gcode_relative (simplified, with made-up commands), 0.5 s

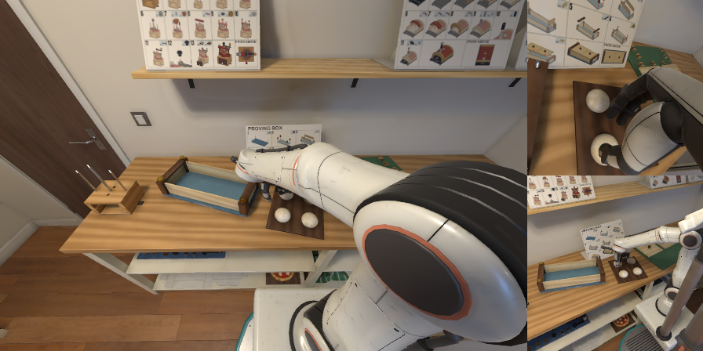R 515 111 1029, 0 1 -100, 70 -71 -1, 44, tips 20 34 176, 33 99 178, 9 99 178, -14 57 89, -31 57 79. Base. Head 0 44. Camera 23 157 1615, 72 0 -69, 0 -100 0

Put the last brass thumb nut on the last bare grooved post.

G91 G1 X-0.5 Y-149.5 Z-7.9 A-0.1 B0.0 C0.3 S44.0
M100 (ring) 0.0 0.0 2.9
M100 (little) 0.3 -0.6 4.1
